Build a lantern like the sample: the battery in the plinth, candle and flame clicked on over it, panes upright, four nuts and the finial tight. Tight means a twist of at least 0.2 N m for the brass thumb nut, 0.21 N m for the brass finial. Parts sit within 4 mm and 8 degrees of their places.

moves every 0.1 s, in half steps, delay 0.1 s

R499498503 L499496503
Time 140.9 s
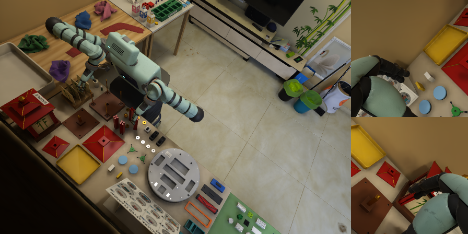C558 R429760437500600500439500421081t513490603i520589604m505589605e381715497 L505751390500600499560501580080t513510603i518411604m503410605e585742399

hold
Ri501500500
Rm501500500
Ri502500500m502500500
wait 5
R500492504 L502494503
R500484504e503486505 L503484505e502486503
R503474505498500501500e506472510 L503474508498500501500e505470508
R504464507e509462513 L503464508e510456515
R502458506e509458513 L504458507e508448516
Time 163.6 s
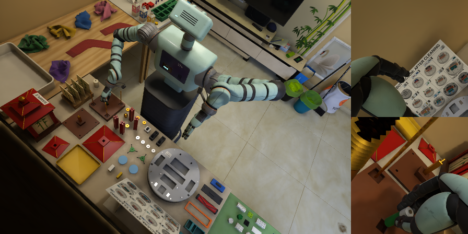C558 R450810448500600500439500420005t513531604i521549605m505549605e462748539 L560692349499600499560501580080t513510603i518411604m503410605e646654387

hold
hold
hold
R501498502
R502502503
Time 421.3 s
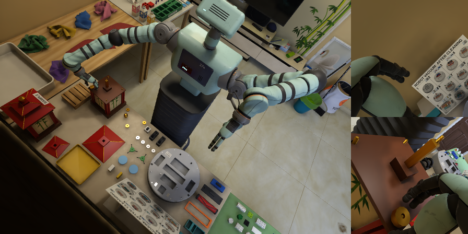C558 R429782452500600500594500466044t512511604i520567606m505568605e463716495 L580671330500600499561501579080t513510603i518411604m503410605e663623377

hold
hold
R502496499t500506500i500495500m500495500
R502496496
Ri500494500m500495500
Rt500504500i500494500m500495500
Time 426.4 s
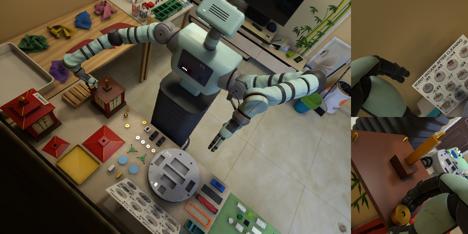C558 R429782452500600500594500466033t513516605i520562605m505562605e462715495 L580671330500600499561501579080t513510603i518411604m503410605e663623377

hold
Rt500504500i500498500m500497500
Rt500506500i500495500m500495500
R503496501m500495500
Rt500505500i500495500m500495500
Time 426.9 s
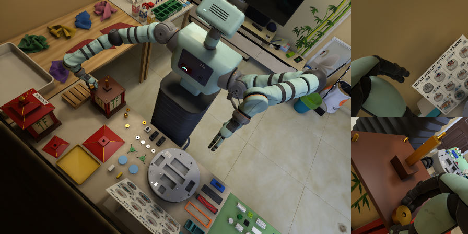C558 R429782452500600500594500466026t513520605i520559605m505559605e462715495 L580671330500600499561501579080t513510603i518411604m503410605e663623377

Rt500505500i500495500m500495500
Rt499500500i500495500m500495500
Ri501500500m500494500
Rt500506498i500498499m500498499
Rt501512497i499496499m500497498
Rt501513497i499495499
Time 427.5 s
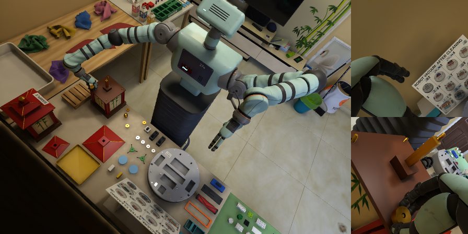C558 R429782452500600500594500466020t513522605i520555605m505553606e462715495 L580671330500600499561501579080t513510603i518411604m503410605e663623377

Rm500496498
hold
hold
Ri499494498
R503496501501508502500
R503498501501548502500t502512497m500495498
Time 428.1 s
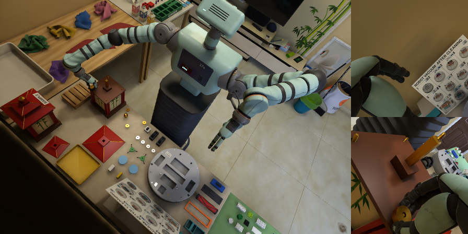C558 R429782452500600500594500465018t513524605i520555605m505554605e462715495 L580671330500600499561501579080t513510603i518411604m503410605e663623377

R503498501500590500500
R502496503498608501500t503513496
R502498503498612501500t503515495i499494498
R503498501498612501500t503515496m499495498
R503496501498610501500t503514496e531466575
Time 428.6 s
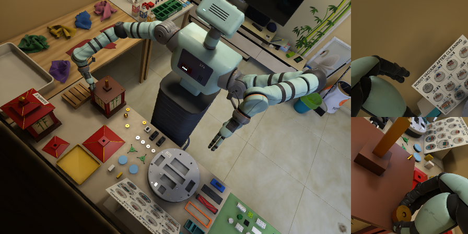C558 R428782452500600502542502409017t512524604i520555605m506553605e469714514 L580671330500600499561501579080t513510603i518411604m503410605e663623377

R503496501498600501500
R503498501498586501500e507462533
R505498497497580502500e518496524
R507498496497582502500
R504498495498584501500
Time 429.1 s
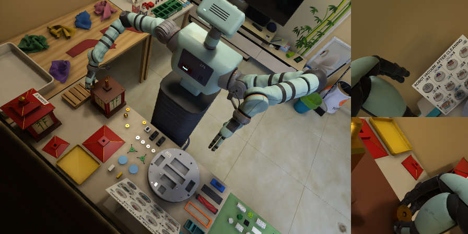C558 R429782452500600502447502415017t511525604i520555605m505553605e477709528 L580671330500600499561501579080t513510603i518411604m503410605e663623377

R501496497498594501500t506514496
R501496497499606503500
R501498497500612504500e563620424
R500496496502614503500
R500496496501614502500
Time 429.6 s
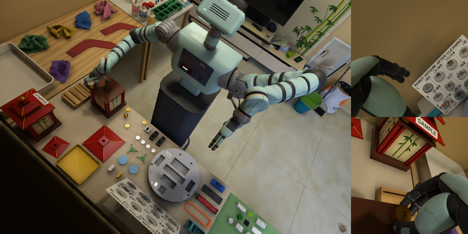C558 R429782453500600500400500495017t512524604i520555605m505552605e493739514 L580671330500600499561501579080t513510603i518411604m503410605e663623377

R498496497501614502500
R496496498503614501500
R496496498503612501500e518524332
R501498497503582501500
R501498497504536502500
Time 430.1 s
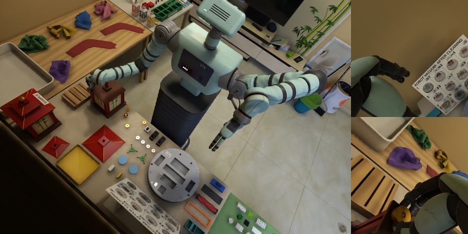C558 R429782452500600499445501584017t512524604i520555605m505552605e502751475 L580671330500600499561501579080t513510603i518411604m503410605e663623377

hold
hold
Rt504513496
Rt502506498i499497499m500498499
Rt499500500i500501500m500501500
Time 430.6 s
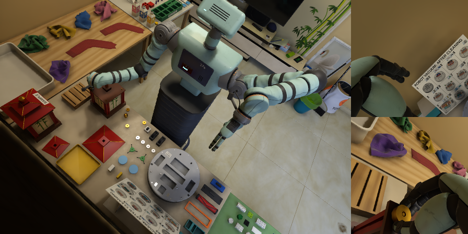C558 R429782452499600500452499588017t512525604i520555605m505553605e502750473 L580671330500600499561501579080t513510603i518411604m503410605e663623377

Rt500499500
Rt500499500i500502500m500502500
Rt501498500i500502500m500502500
Rt501497500i500503500m500503500
Rt501490500i500509500m500510500
Rt501487500i500512500m500513500
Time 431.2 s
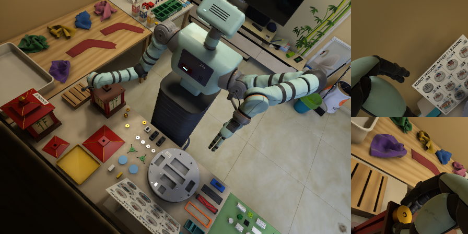C558 R429782452499600500452499588025t512521604i520559605m505557605e502750473 L580671330500600499561501579080t513510603i518411604m503410605e663623377

Ri500509500m501511500
Ri500504500
Rt500498500
hold
R503480501499496498500
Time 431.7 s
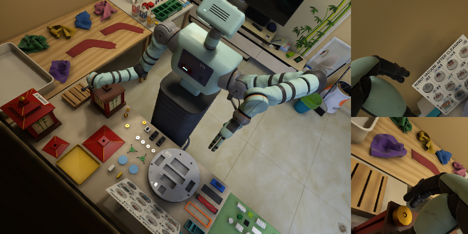C558 R429782452499600500452499588048t513509604i520569605m505570605e502750473 L580671330500600499561501579080t513510603i518411604m503410605e663623377

R503452501499490498500
R511434498500474500500
R522426493500456500500e509506530
R536430489502444499500e512506545
R549442488502440499500e520508549
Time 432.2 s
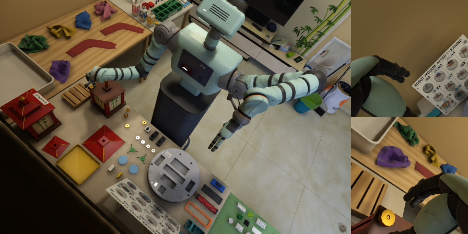C558 R432768451499600500432500573048t513509605i520569605m505570605e504751477 L580671330500600499561501579080t513510603i518411604m503410605e663623377

R556458483500440500500e523506554
R559472481499440498500e520504561
R559482481499438498500
R559488481499438498500
R557492482501440497500
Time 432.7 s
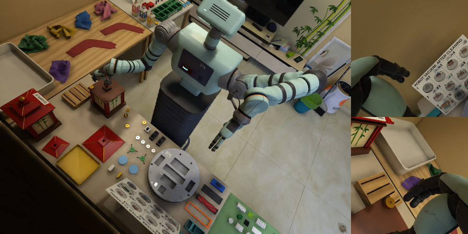C558 R447759445499600500403499523048t513509605i520569605m505570605e508751495 L580671330500600499561501579080t513510603i518411604m503410605e663623377

R555498482501440497500e490476580
R555500482499438498500e480466584
R555502482498438497500e481462578
R553506483498438497500e480460570
R551508484499438498500e479456563
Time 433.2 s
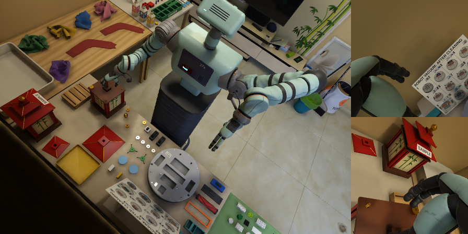C558 R463759440499600500406499466048t513509605i520569605m505570605e504743516 L580671330500600499561501579080t513510603i518411604m503410605e663623377

R551512484499440498500e479456556
R551514484499440498500e478456547
R547518484501438497500e477460538
R545522485500438496500e474462531
R545524485498440497500e472462523
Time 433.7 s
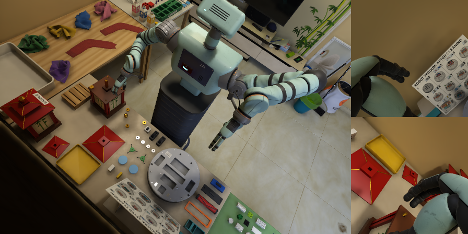C558 R476763436499600501441500420048t513509605i520569605m505570605e498732527 L580671330500600499561501579080t513510603i518411604m503410605e663623377

R544526486499440498500e468464516
R541528486499438498500e463468505
R539532487499438498500
R537536488499440498500
R536538489501440497500
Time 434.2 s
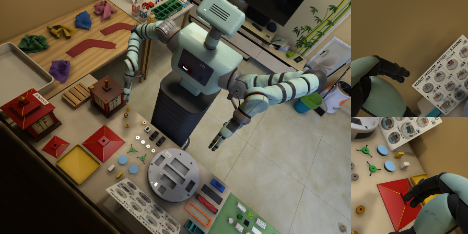C558 R487770432499600500489500401048t513509605i520569605m505570605e490726528 L580671330500600499561501579080t513510603i518411604m503410605e663623377

R534538490501438497500
R531540490499438498500e462494463
R531544490499440498500
R531546490501440497500
R531546490502440499500
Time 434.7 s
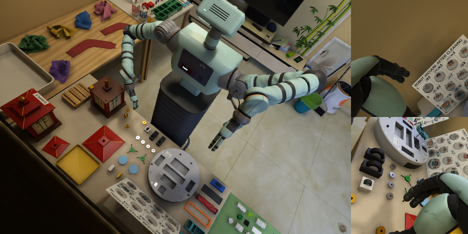C558 R497784429500600500551500414048t513509605i520569605m505570605e478724516 L580671330500600499561501579080t513510603i518411604m503410605e663623377

R531548490500438500500
R531550490499438498500e495532439
R534550490500440500500
R537552488500440500500
R537556488500440500500
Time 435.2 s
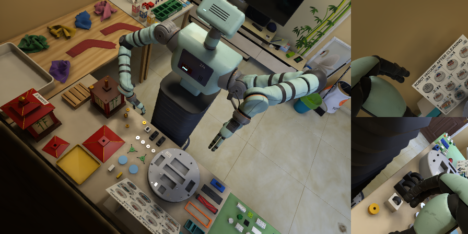C558 R506798425500600500590500457048t513509605i520569605m505570605e476732499 L580671330500600499561501579080t513510603i518411604m503410605e663623377

R537556488500444500500
R536554489500450500500
R531546490501458502500
R526536493501468502500
R517524496500480500500
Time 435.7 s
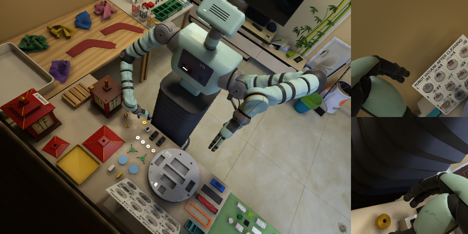C558 R515813422501600500600499501048t513509605i520569605m505570605e480739483 L580671330500600499561501579080t513510603i518411604m503410605e663623377

hold
R501498502
hold
hold
R501498502
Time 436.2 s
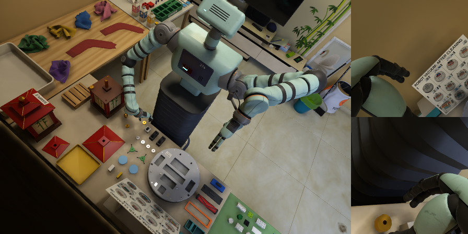C558 R517816422501600501600499510048t513509605i520569605m505570605e482740479 L580671330500600499561501579080t513510603i518411604m503410605e663623377

hold
R499500503
hold
hold
R501500502t500501500i500499500
R501516502498500501500t500503500m500499500
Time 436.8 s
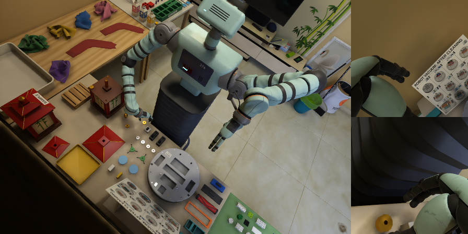C558 R517816422501600501600499509048t513509605i520569605m505570605e482740480 L580671330500600499561501579080t513510603i518411604m503410605e663623377

R499532503t500508500i500496500m500497500
R499534503t500502500i500499500m500499500
R501530502t500499500m500499500
R501526502
R501520502
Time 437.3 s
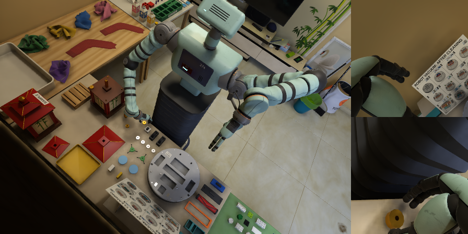C558 R517825422501600500600499510043t513512605i520567605m505568605e487743477 L580671330500600499561501579080t513510603i518411604m503410605e663623377

R501510502499500503500
hold
hold
Rt500503500i500497500m500497500
Rt500505500i500495500m500495500
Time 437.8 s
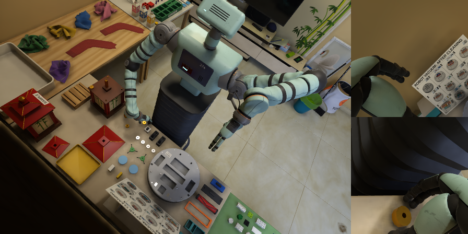C558 R517827422499600500600501510044t512511605i520568605m505568605e488744477 L580671330500600499561501579080t513510603i518411604m503410605e663623377

hold
Rt500504500i500495500m500495500
R498498501t500504500i500496500m500495500
Rt500504500i500496500m500495500
Rt500504500i500496500m500495500
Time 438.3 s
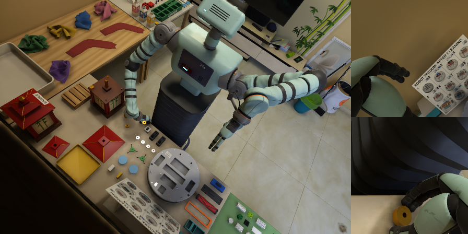C558 R517827422499600500600501510030t513518605i520560605m505560605e488744477 L580671330500600499561501579080t513510603i518411604m503410605e663623377

Rt500504500i500496500m500495500
Rt500505500i500496500m500495500
Rt500505500i500496500m500495500
Rt500500499i500496500m500501500
Rt500503499i500499500m500499499
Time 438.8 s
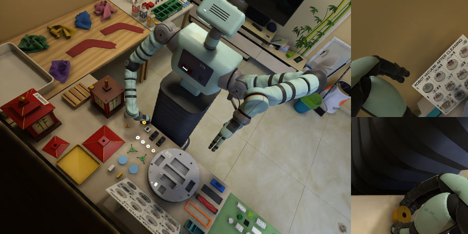C558 R517827422499600500600501510021t513521605i520555605m505555606e488744477 L580671330500600499561501579080t513510603i518411604m503410605e663623377

Rt500509498i499498499m500496498
Rt501512498i499497499
Rt501510498m500495499
Ri500496499
R501496502
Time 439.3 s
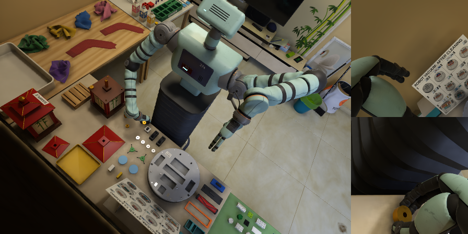C558 R517827422499600500600501510019t513523604i520555605m506555605e488744477 L580671330500600499561501579080t513510603i518411604m503410605e663623377

R501492502
R501486502
R497468502
R492448503
R479426504499502498500t501510498m499494498
